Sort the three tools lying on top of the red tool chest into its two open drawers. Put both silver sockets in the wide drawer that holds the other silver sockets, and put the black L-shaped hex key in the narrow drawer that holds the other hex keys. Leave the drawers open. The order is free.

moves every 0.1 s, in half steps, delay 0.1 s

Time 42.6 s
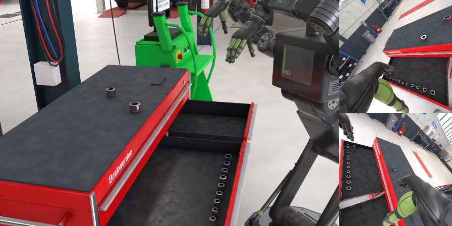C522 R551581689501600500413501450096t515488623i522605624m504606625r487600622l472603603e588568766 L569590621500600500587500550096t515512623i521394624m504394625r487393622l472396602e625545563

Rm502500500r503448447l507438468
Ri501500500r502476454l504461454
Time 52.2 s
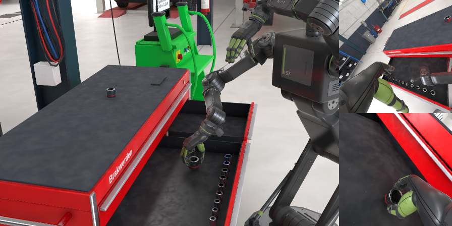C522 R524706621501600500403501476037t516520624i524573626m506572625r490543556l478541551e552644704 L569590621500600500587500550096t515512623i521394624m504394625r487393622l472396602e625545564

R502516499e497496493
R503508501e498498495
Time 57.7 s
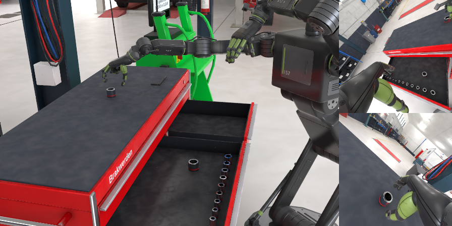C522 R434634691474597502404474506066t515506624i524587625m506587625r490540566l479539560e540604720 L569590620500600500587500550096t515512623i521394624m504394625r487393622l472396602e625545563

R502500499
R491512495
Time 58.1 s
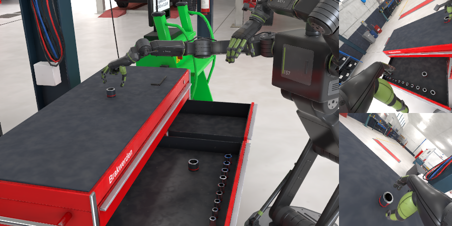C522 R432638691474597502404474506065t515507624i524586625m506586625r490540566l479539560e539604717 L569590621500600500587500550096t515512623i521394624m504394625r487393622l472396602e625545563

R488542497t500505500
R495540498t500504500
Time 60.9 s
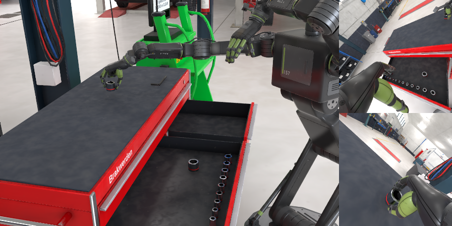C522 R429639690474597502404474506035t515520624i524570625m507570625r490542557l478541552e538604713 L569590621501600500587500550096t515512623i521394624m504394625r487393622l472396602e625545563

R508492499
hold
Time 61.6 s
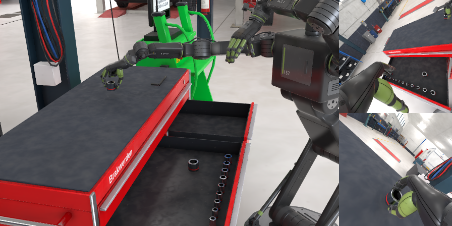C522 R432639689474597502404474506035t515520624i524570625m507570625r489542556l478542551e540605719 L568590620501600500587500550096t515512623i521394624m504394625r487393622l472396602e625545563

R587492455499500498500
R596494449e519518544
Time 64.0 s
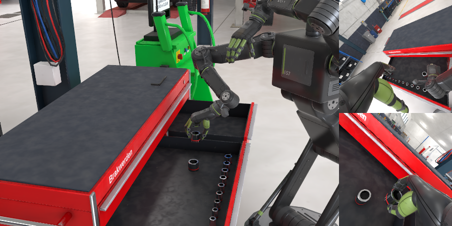C522 R528688639479598502403479507035t516520625i524570625m506569625r490543556l478542551e539616701 L569590620500600500587500550096t515512623i521394624m504394625r487393622l472396602e625545564

R506582499
R503560501
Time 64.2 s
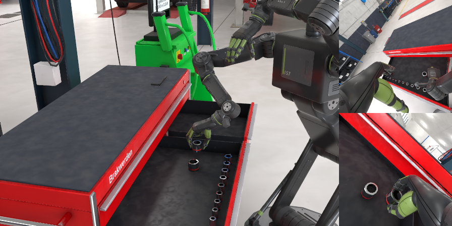C522 R530699639479598502402479507035t516520625i524570625m506569625r490543556l478542551e540621698 L569590620500600500587500550096t515512623i521394624m504394625r487393622l472396602e625545564

R503538501
R502524499
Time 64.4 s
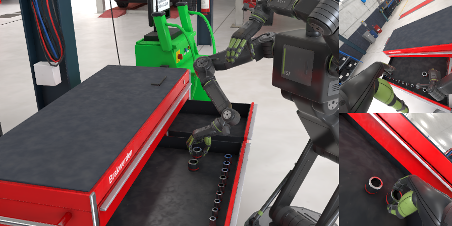C522 R529705639479598502402479507035t516520625i524570625m506569625r490543556l478542551e541624697 L569590621500600500587500550096t515512623i521394624m504394625r487393622l472396602e625545564

R502516499
R502508499
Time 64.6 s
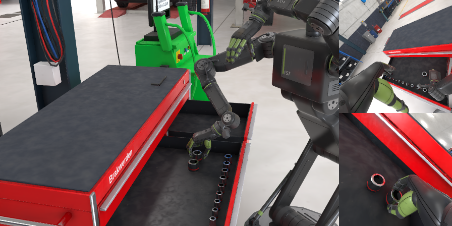C522 R529708639479598501402479507035t516520625i524570625m506569625r490543556l478542551e541625697 L569590621500600500587500550096t515512623i521394624m504394625r487393622l472396602e625545564

hold
hold
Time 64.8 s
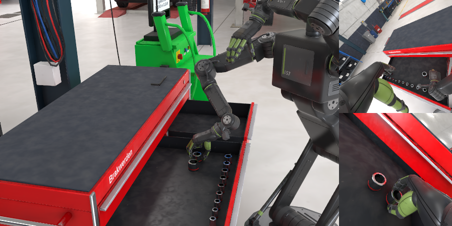C522 R529708639479598501402479507035t516520625i524570625m506570625r490543556l478542551e542625697 L569590621500600500587500550096t515512623i521394624m504394625r487393622l472396602e625545564

Rt500511498i499495499m500496499
Rt500499500i500499500m500499500
Rt500498500i500502500m500502500
Rt500496500i500504500m500504500
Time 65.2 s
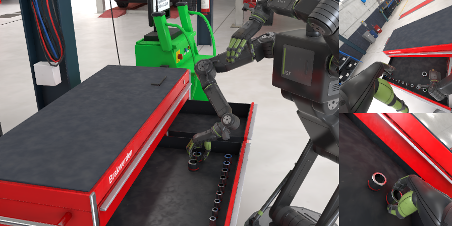C522 R529708639479598501402479507038t516519625i524571625m506571626r490543556l478542551e542625697 L569590620500600500587500550096t515512623i521394624m504394625r487393622l472396602e625545564

Rt500491500i500510500m500511500r500499502l500499501
Rt499492500i500510500m500511500r500500504l501497503
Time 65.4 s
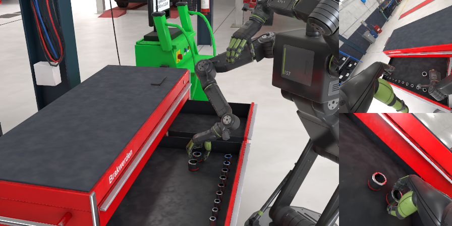C522 R529709639479598501402479507043t516517624i524575625m506575626r490543556l478542551e542625697 L569590620500600500587500550096t515512623i521394624m504394625r487393622l472396602e625545564

Rt499492500i500506500m501507500r500499504l500499504
Rt499494500m501501500r501497504l501499503
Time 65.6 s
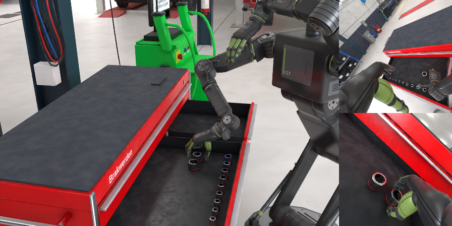C522 R529708639479598501402479507054t516513624i524581625m506582626r490543559l478540553e542625697 L569590620500600500587500550096t515512623i521394624m504394625r487393622l472396602e625545564

Rr500497504l500501504
Rr500499504l501499504
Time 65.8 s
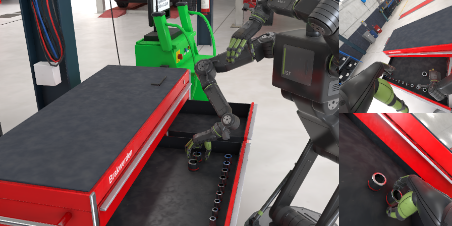C522 R529708639479598501402479507054t515512624i524581625m507581626r490540562l478540555e541625697 L569590620500600500587500550096t515512623i521394624m504394625r487393622l472396602e625545564

R504492500r500501504l501499504
R504476500t499496500r500500502
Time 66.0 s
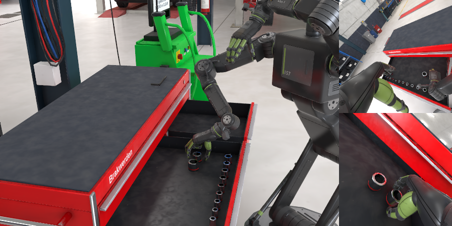C522 R530708639479598501402479507056t515510625i524581625m507581626r490540564l479539558e541625697 L569590620500600500587500550096t515512623i521394624m504394625r487393622l472396602e625545564

R502456499t499500500r500500502
R500440500t500503500
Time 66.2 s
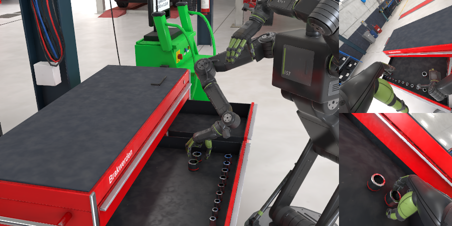C522 R530704639479598501402479507058t515509625i524581625m507581626r490540565l479539559e541623698 L569590620500600500587500550096t515512623i521394624m504394625r487393622l472396602e625545564

R500440500t500504500
R502452499
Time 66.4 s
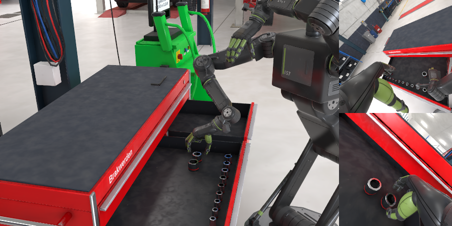C522 R530697639479598501402479507055t515511625i524581625m507581626r490540566l479539559e540619699 L569590621500600500587500550096t515512623i521394624m504394625r487393622l472396602e625545564

R502470499
R502486499
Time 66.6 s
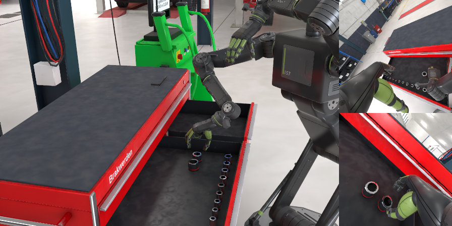C522 R530694639479598501402479507054t515512625i524581625m507581626r490540566l479539559e539617700 L569590621500600500587500550096t515512623i521394624m504394625r487393622l472396602e625545564

hold
hold
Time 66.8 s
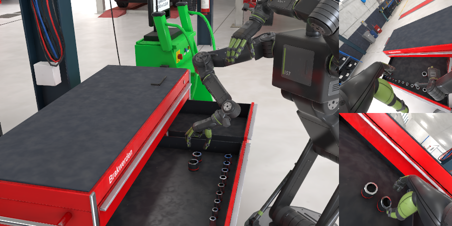C522 R529694639479598501402479507054t515512625i524581625m507581626r490540566l479539559e539617700 L569590621500600500587500550096t515512623i521394624m504394625r487393622l472396602e625545564

hold
hold
R502498499
R500500500
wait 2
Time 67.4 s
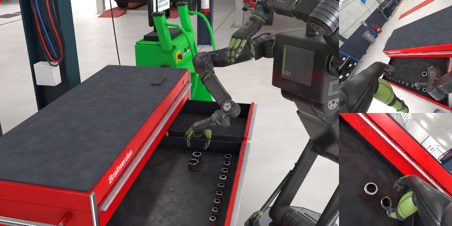C522 R529694639479598501402479507054t515512625i524581625m507581626r490540566l479539559e539617700 L569590621500600500587500550096t515512623i521394624m504394625r487393622l472396602e625545564

hold
Rt500499500i499501500m500499499
Rt500494501i498507502m499489495
Rt500486501i495516501m498473481
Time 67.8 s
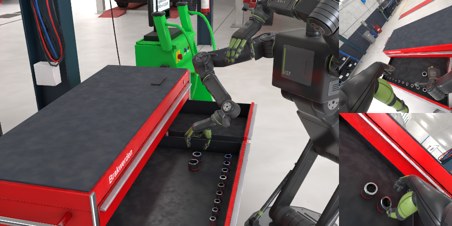C522 R529694639479598501402479507055t515511625i523583626m506578624r490540566l479539559e539617700 L569590621500600500587500550096t515512623i521394624m504394625r487393622l472396602e625545564

Rt500480499i494520499m499467463
Rt501482498i494516497m501475459
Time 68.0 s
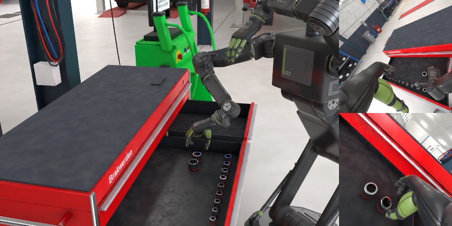C522 R529694639479598501402479507061t515500625i520597627m505554606r490540566l479539559e539617700 L569590621500600500587500550096t515512623i521394624m504394625r487393622l472396602e625545564

Ri495509497
Rt500494499m501497488
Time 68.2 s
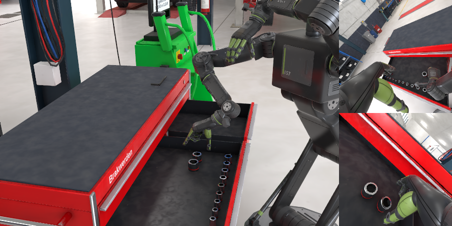C522 R529694639479598501402479507070t515490624i516604624m506544581r490540566l479539559e539617700 L569590621500600500587500550096t515512623i521394624m504394625r487393622l472396602e625545564

Rm500499494
Rm500500495
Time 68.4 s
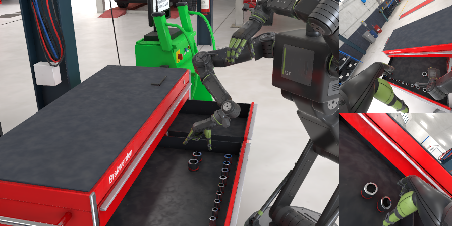C522 R529694639479598501402479507071t515487623i515604624m506543578r490540566l479539559e539617700 L569590621500600500587500550096t515512623i521394624m504394625r487393622l472396602e625545564

R502484499t500513502i500489501
R501460502t500516502i500488501
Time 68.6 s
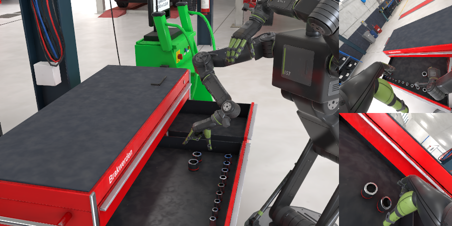C522 R529693639479598501402479507069t515489623i515602625m506544574r490540566l479539559e539617700 L569590620500600500587500550096t515512623i521394624m504394625r487393622l472396602e625545564

R498434510499502498500i500488499
R494412522500504496500i500490490
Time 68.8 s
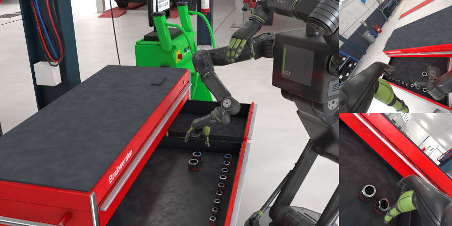C522 R529686640479598501402479507051t515501626i515591625m506544574r490540566l479539559e538613703 L569590620500600500587500550096t515512623i521394624m504394625r487393622l472396602e625545564

R490400533500502496500i501488483
R488398542500502496500t500499497i501489484
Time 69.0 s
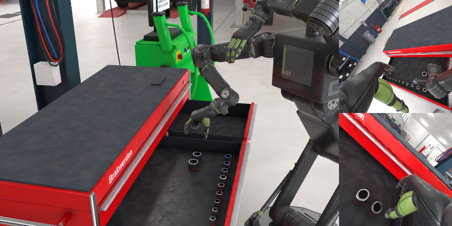C522 R527676643481598502402481508044t515504625i515583617m506544574r490540566l479539559e538606708 L569590620500600500587500550096t515512623i521394624m504394625r487393622l472396602e625545564

R486398548499504494500t500504494i501490491
R483400551499504494500t500509487i501489498
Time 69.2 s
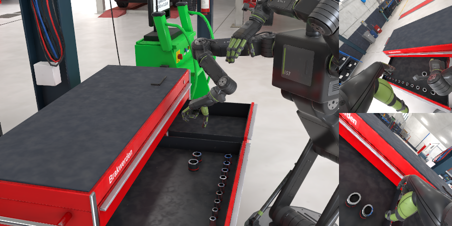C522 R525665648483599501402483509040t515505624i516577608m506544574r490540566l479539559e539600716 L569590621500600500587500550096t515512623i521394624m504394625r487393622l472396602e625545564

R480404555499504494500t501511484i501495500
R479410562499504494500t501510487i501495500
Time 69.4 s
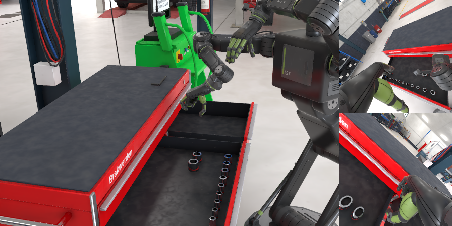C522 R523655654485599501402485511029t516513614i517570608m506544574r490540566l479539559e542595725 L569590621500600500587500550096t515512623i521394624m504394625r487393622l472396602e625545564

R475420572499504494500t501509493i500497500
R471434583500504496500t501509497
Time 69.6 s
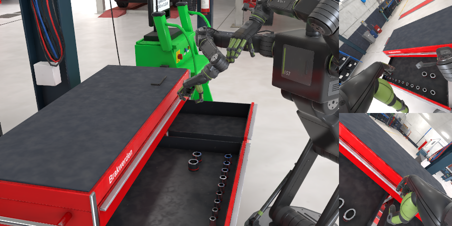C522 R520646662488599501402487512023t516518607i517569608m506544574r490540566l479539559e546592735 L569590621500600500587500550096t515512623i521394624m504394625r487393622l472396602e625545563

R469450593500504496500t500501499i500497499
R465468599499504494500t500501499i501496498m500500499r500500498l500500499
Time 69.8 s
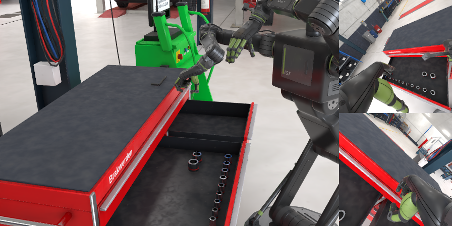C522 R516641672489599502402489514018t517523607i517567608m506544574r490540566l479539559e553591745 L569590621500600500587500550096t515512623i521394624m504394625r487393622l472396602e625545563

R464484601498504495500t500501500i500500499m500500501r500500501l500500501
R465496603498504496500t501504500i500501500m500500501r500500501
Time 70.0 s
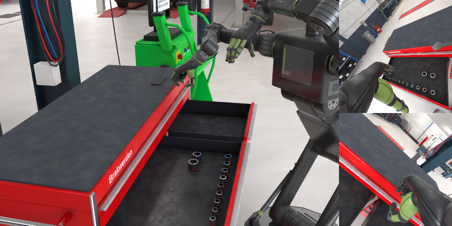C522 R512639683492600501401492515018t517522606i518565607m506543573r490540565l479539559e560593753 L569590621500600500587500550096t515512623i521394624m504394625r487393622l472396602e625545563

R465504603501504497500t500504500m500500501r500500501l500500501
R463508604501502497500t500502499i500498500m500500499r500500499l500500499
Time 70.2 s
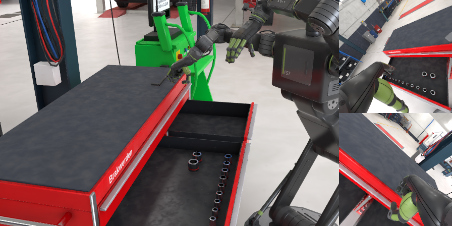C522 R507640694493600501402493517016t517525606i517567607m506543575r490540567l479539560e567596760 L569590621500600500587500550096t515512623i521394624m504394625r487393622l472396602e625545563

R463510604498502496500t500502500i500500501m500500499r500500499l500500499
R465510605498504496500m500501500
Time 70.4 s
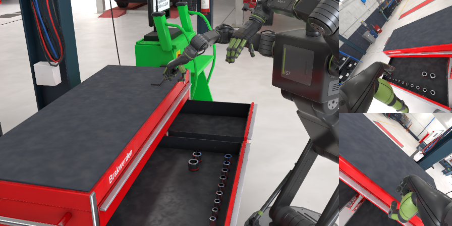C522 R503641705495600501402495517014t517526606i517566607m506543574r490540566l479539559e574597764 L569590621500600500587500550096t515512623i521394624m504394625r487393622l472396602e625545563

R465510605m500500501
R465510603501502497500i500501500e538512516
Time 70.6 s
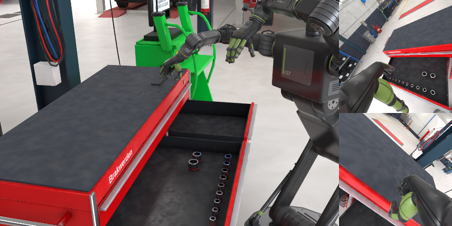C522 R498642717496600500402496518014t517526606i517567608m506544574r490540566l478539559e579598767 L569590621500600500587500550096t515512623i521394624m504394625r487393622l472396602e625545563

R466510600500504496500e526514510
R467508598498504496500
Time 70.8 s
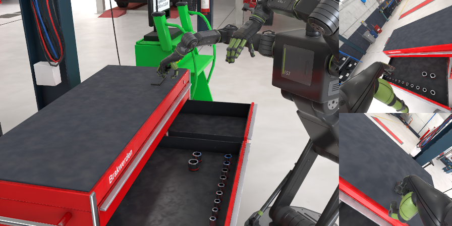C522 R494644728499600500402499519014t517527606i517567608m506544575r490540566l478539559e581600769 L569590621500600500587500550096t515512623i521394624m504394625r487393622l472396602e625545563

R470506585
R479504566500502500500
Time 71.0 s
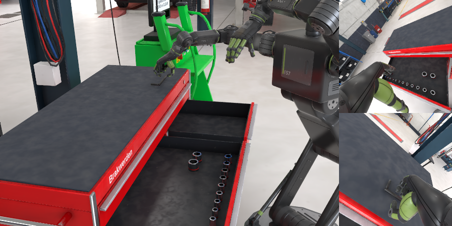C522 R490645737500600500402500520014t517527606i517568608m506544575r490540566l478539559e583600769 L569590621500600500587500550096t515512623i521394624m504394625r487393622l472396602e625545563

R488500538
R498498514
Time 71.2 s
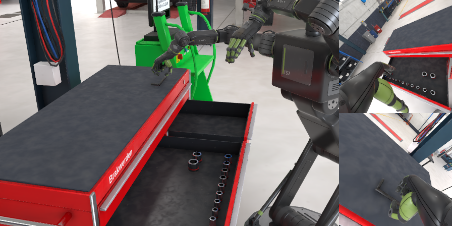C522 R488645742500600500402500521014t517527606i517568608m506544575r490540566l478539559e583600769 L569590621500600500587500550096t515512623i521394624m504394625r487393622l472396602e625545563

R503498501
hold
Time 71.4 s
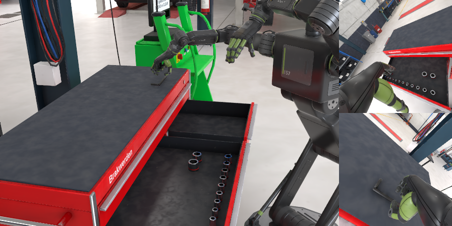C522 R488645742500600500402500521014t517527606i517568608m506544575r490540566l478539559e583600769 L569590621500600500587500550096t515512623i521394624m504394625r487393622l472396602e625545563

hold
R501516497
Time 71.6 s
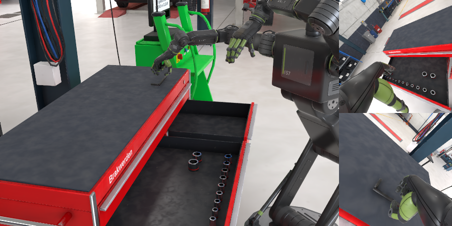C522 R488645742500600500402500521014t517527606i517568608m506544575r490540566l478539559e583600770 L569590620500600500587500550096t515512623i521394624m504394625r487393622l472396602e625545563

R500532496
R500534496
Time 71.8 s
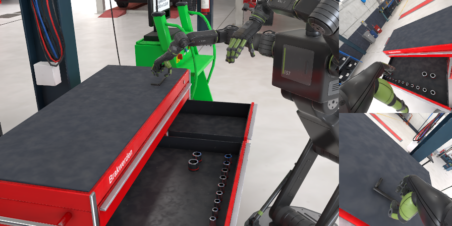C522 R488649742500600500402500521014t517527606i517568608m506544575r490540566l478539559e583600769 L569590621500600500587500550096t515512623i521394624m504394625r487393622l472396602e625545563

R500526496
R503522497
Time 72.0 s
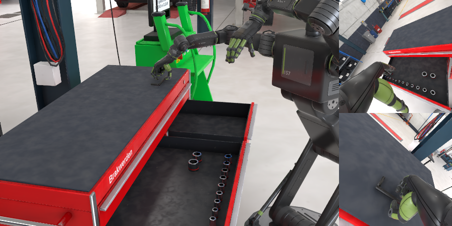C522 R488653742500600500402500521014t517527606i517568608m506544575r490540566l478539559e583600769 L569590621500600500587500550096t515512623i521394624m504394625r487393622l472396602e625545563

R504516498
R504508498
